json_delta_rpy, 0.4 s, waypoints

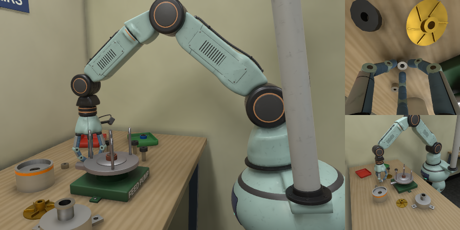R 530 22 23, 0 0 -100, -50 87 0, 27, tips 0 -22 146, 19 10 146, -18 10 146. Base. Camera 26 799 356, 25 -95 -20, -97 -26 0

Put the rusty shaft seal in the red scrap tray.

{"arm": {"position": {"x": -14.5, "y": 12.2, "z": 74.8}, "grip": 0.26, "thumb": {"thumb_x": 0.0, "thumb_y": -4.3, "thumb_z": 1.0}, "index": {"index_x": 4.6, "index_y": 3.1, "index_z": 1.0}, "middle": {"middle_x": -5.0, "middle_y": 3.0, "middle_z": 0.0}}, "base": {"forward": -0.2, "left": 0.1, "turn_left": 0.0}}
